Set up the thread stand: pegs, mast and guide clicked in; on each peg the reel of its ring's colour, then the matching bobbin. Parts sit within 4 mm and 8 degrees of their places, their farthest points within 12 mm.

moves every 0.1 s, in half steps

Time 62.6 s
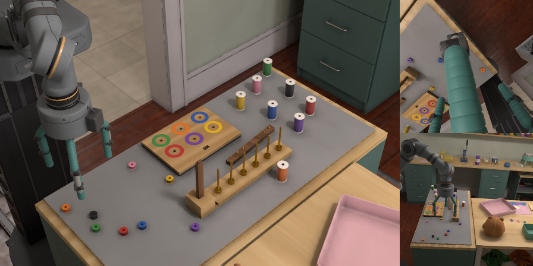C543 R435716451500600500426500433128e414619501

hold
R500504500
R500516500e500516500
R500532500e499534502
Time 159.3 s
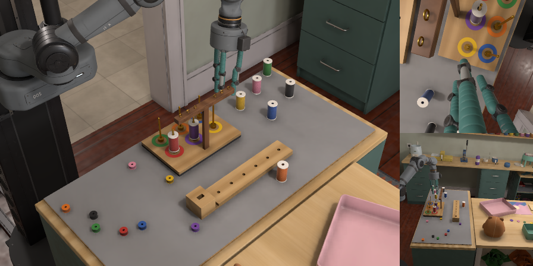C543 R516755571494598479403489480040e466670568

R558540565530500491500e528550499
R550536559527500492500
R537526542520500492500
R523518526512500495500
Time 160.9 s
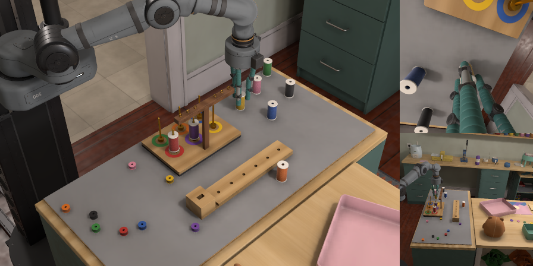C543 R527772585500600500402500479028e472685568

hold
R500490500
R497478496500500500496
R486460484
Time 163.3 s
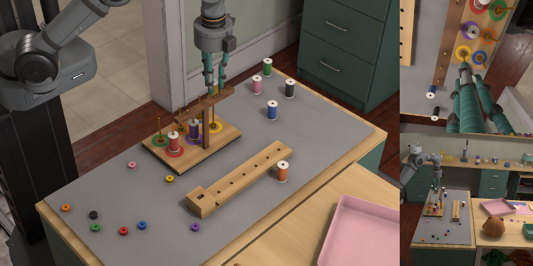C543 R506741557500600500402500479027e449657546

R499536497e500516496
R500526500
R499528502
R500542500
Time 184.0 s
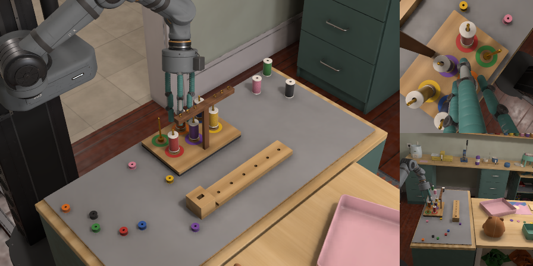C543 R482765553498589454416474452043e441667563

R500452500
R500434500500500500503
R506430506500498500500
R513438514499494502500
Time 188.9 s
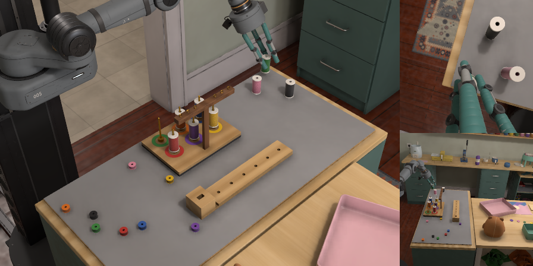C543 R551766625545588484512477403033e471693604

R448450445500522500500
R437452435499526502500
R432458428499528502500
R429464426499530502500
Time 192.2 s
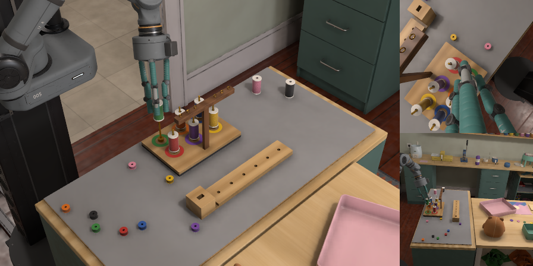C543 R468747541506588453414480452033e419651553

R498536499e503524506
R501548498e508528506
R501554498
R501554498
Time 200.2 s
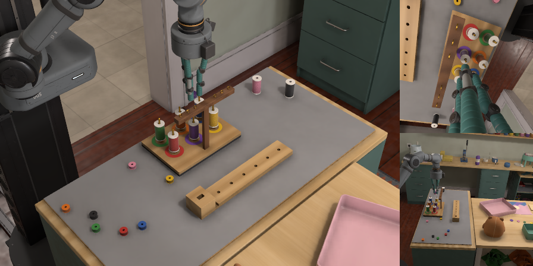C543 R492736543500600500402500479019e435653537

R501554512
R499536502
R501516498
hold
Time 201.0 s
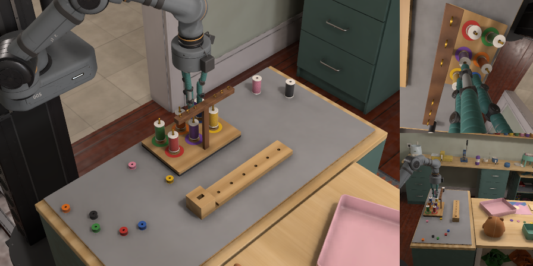C543 R492746544500600500402500479019e436656538

R499534497
R499540497
R499532497
R498522499
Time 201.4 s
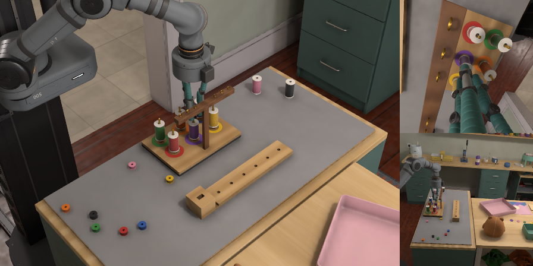C543 R492753544500600500402500479019e437659538

R500518500
R500518500
R500518500
R500516500
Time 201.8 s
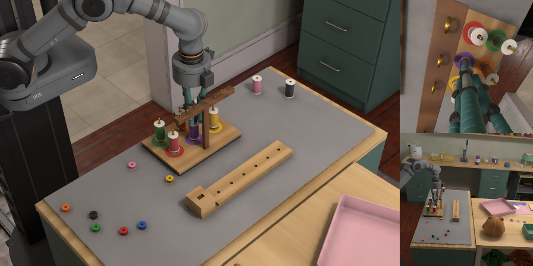C543 R492757544500600500402500479019e438661538

R500510500
hold
R500500500
hold
R500500500498500499510
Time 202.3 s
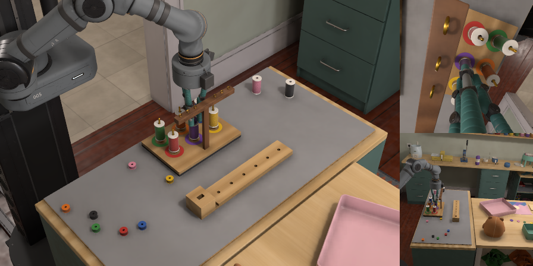C543 R492758544500600500402500479019e438661538

hold
R500500500500500500500
hold
hold
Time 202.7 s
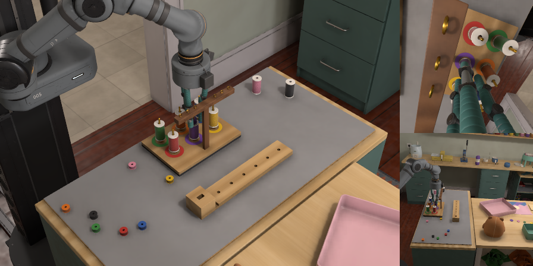C543 R492758544501600500402501479029e438661538

hold
R500486500
R500472500
R500448500
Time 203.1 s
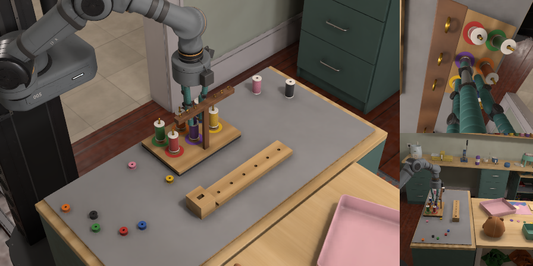C543 R492756544501600500402501479029e437660538

R500430500
R500418500
R497418496
R492430477
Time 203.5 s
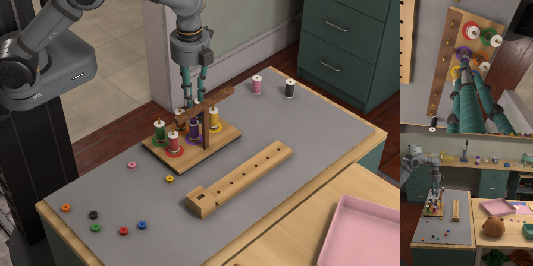C543 R492738544501600500402501479029e434652537

R483442455
R471460430e470488466
R463474412
R459486403
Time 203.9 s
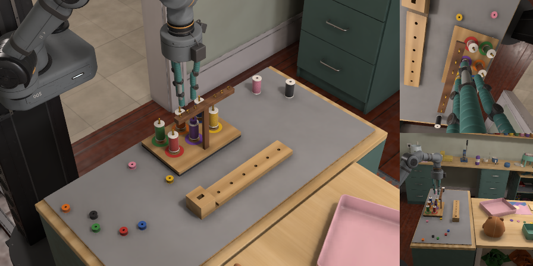C543 R486728530501600500402501479029e427648531

R459500403
R463522408
R465542413
R468560420
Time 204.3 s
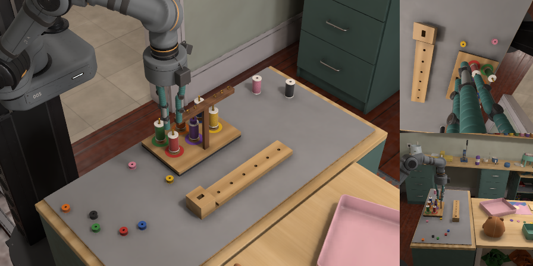C543 R479731512501600500402501479029e421648521

R470570425499500502500
R471572430
R471572430500500500500
R470572429
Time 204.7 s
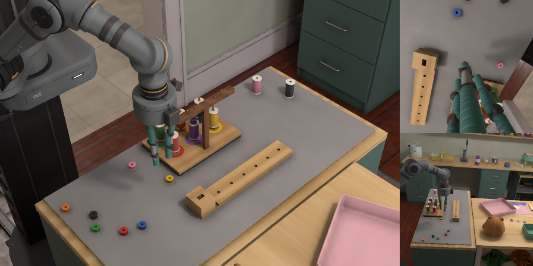C543 R472746495500600500402500479029e420654512

R471572428
R472572429e494546456
R471570430
R473566436
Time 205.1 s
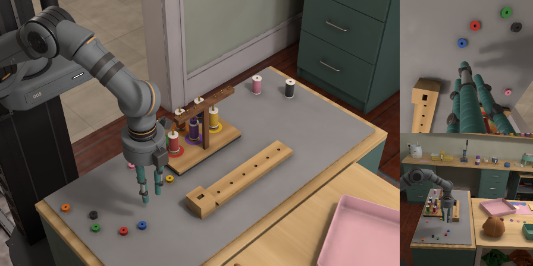C543 R465764478499600501402500479029e419664502

R476558442
R485542460
R490526476
R496510491
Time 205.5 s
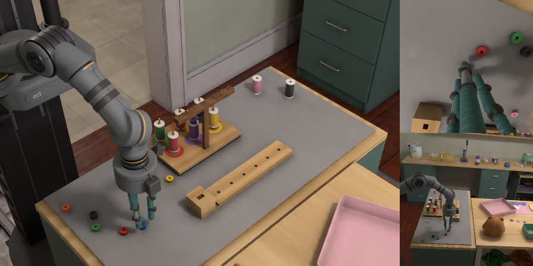C543 R461774468500600501402500479029e419670496

R497502496
hold
hold
R502510501
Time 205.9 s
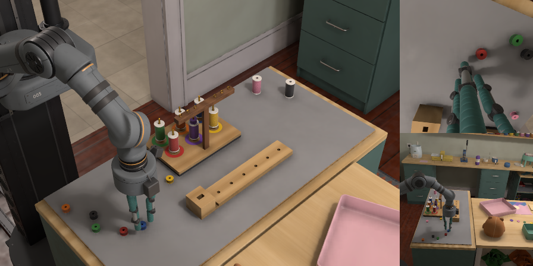C543 R461774468500600500402500479029e419670496

R501520503
R502522501
R500516500500500500487
R500510500
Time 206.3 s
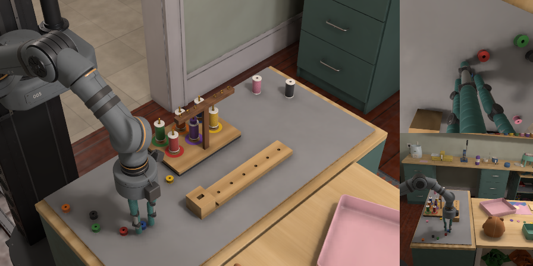C543 R461778468500600500402500479029e420673495

R498506499
R500504500
R500502500
hold
R500502500500500500496
hold
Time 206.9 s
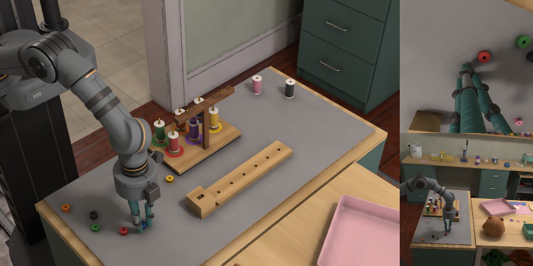C543 R461779468500600500402500479019e420673495

hold
R500490500
R502474505
R509454525
R517438545
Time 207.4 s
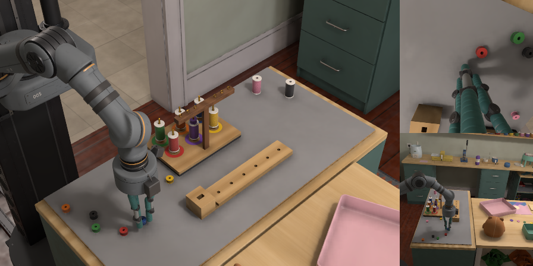C543 R462774470500600500402500479019e419669497

R522428561
R524426570
R525426572
R527424573
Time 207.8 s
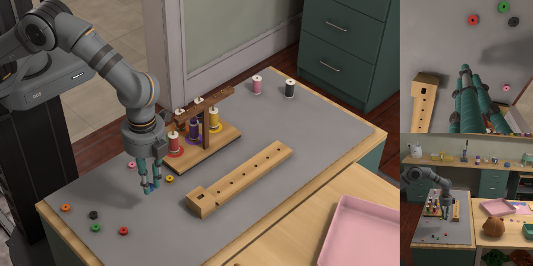C543 R467758485501600500402500479019e418658507

R527424573
R527426573
R527426573e502476539
R527426573
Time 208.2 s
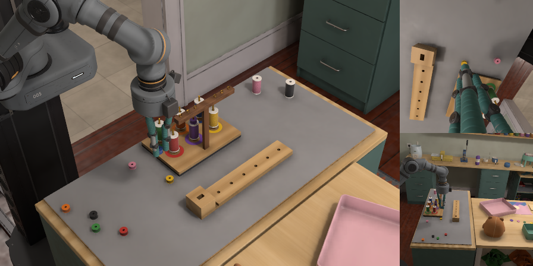C543 R472743499500600500402500479019e418650517

R525430572
R528436576
R532460585
R534486593
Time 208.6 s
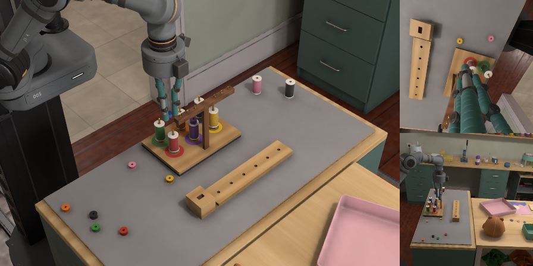C543 R478727518500600500402500479019e420646525

R534514597
R535530596
R535538596
R535538596
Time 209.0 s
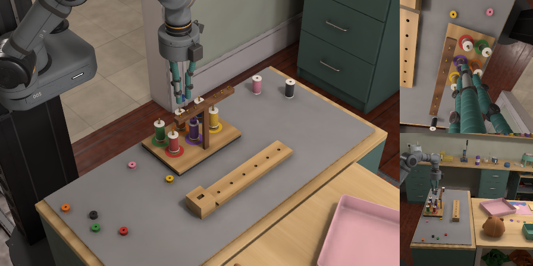C543 R486733539499600500402499479019e429649535

R532538597
R533536595e538532547
R531532587
R527530578
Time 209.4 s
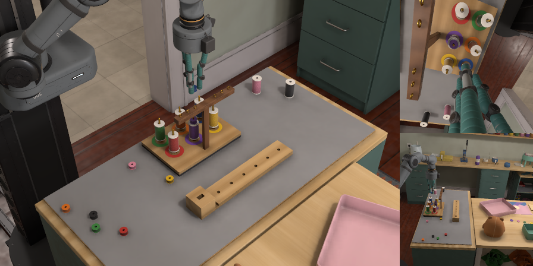C543 R493741560499600500402499479019e438655546

R521522554
R513514532
R506504514
hold
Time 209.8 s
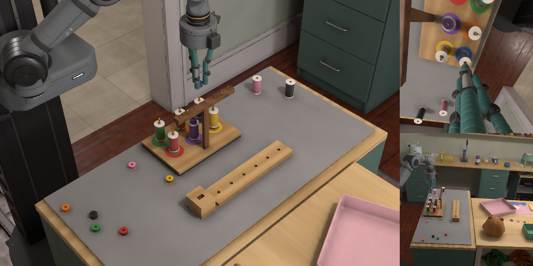C543 R496744568500600500402500479019e442658551

R498500499500498500500
hold
hold
R500510500
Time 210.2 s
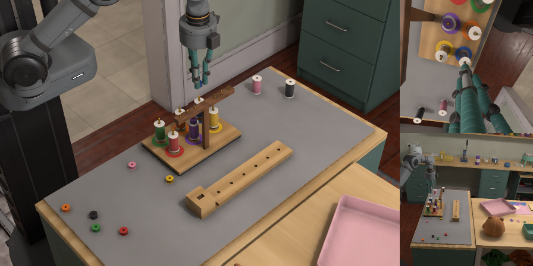C543 R496744568500600500402500478019e441658551

R500524500
R500536500
R499540497
R499532497
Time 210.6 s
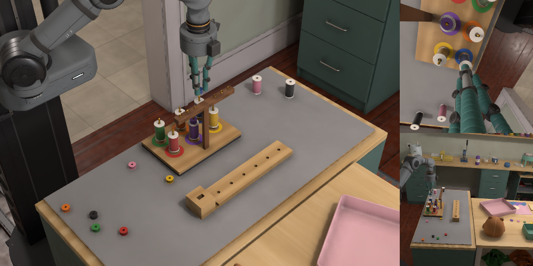C543 R496751568499600500402499478019e443661551

R500522500
R500518500
R500520500
R500518500
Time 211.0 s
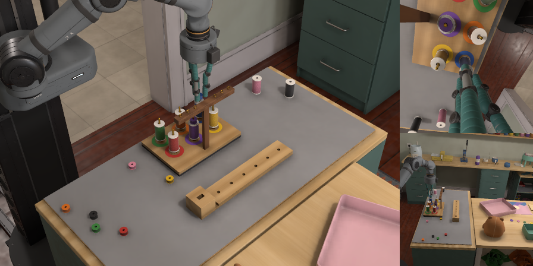C543 R496756568500600500402500478019e443663551

R500514500
R500510500
R500504500
hold
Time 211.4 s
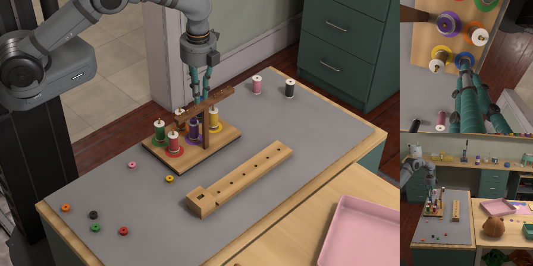C543 R496758568500600500402500478019e443664551

hold
R500500500500500500510
hold
hold
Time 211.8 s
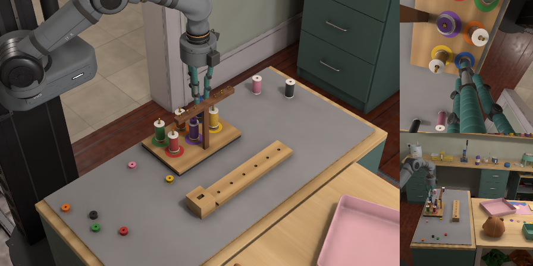C543 R496758568500600500402500478029e443664551

hold
hold
hold
R500488500
R497472496
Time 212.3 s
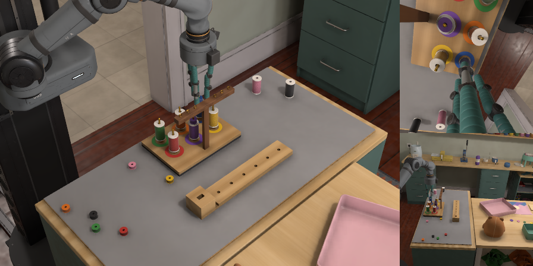C543 R496756568500600500402500478029e443663551

R492452482
R484438462
R472442438
R463452417
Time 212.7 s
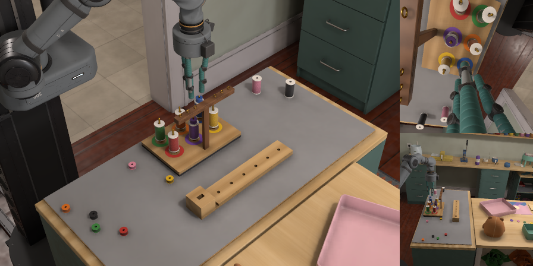C543 R491744558500600500402500478029e437656546

R460456409
R460458409
R460458409
R460458409
